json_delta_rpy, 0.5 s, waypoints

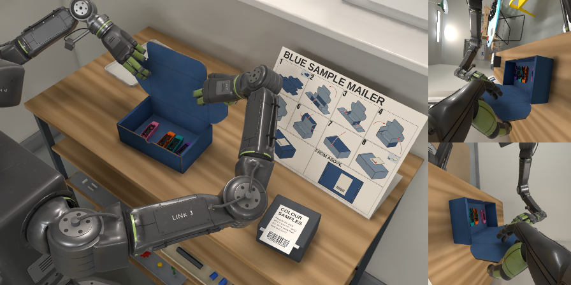R 605 -134 178, 48 39 -79, -57 82 5, 60, tips 15 9 124, 24 84 125, 6 84 125, -10 40 66, -22 39 60. L 588 128 180, 51 -34 -79, 47 88 -7, 60, tips 15 -9 124, 24 -84 125, 6 -84 125, -10 -40 66, -22 -39 60. Base. Camera -131 -680 999, 54 41 -73, 60 -80 0

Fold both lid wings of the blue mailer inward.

{"right": {"position": {"x": -2.4, "y": 6.9, "z": -0.1}, "rotation": {"roll": 0.4, "pitch": 0.0, "yaw": -1.1}, "grip": 0.60, "thumb": {"thumb_x": -0.1, "thumb_y": 3.1, "thumb_z": 0.0}, "index": {"index_x": 0.0, "index_y": -2.9, "index_z": 0.0}, "middle": {"middle_x": 0.0, "middle_y": -2.4, "middle_z": 0.0}, "ring": {"ring_x": 0.0, "ring_y": 0.1, "ring_z": -0.8}, "little": {"little_x": 0.2, "little_y": 0.9, "little_z": -0.3}}, "left": {"position": {"x": -1.9, "y": 0.1, "z": -0.5}, "rotation": {"roll": -0.2, "pitch": 0.1, "yaw": 2.2}, "grip": 0.60, "thumb": {"thumb_x": 0.1, "thumb_y": -3.6, "thumb_z": 0.0}, "index": {"index_x": 0.0, "index_y": 2.4, "index_z": 0.0}, "middle": {"middle_x": 0.0, "middle_y": 2.9, "middle_z": 0.0}, "ring": {"ring_x": -0.1, "ring_y": 0.1, "ring_z": 0.0}, "little": {"little_x": 0.2, "little_y": 0.0, "little_z": 0.0}}, "base": {"forward": -0.2, "left": -0.1, "turn_left": 0.0}}
